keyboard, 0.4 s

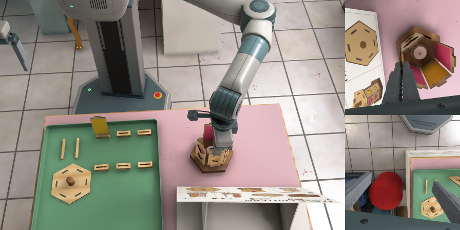R -530 906 795, 0 100 0, 99 0 -11, 128. L 132 1080 582, 0 100 0, -7 0 100, 3. Base. Camera 2055, -1 83 55, 100 1 0

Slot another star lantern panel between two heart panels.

L> a2 w1 e1 x3
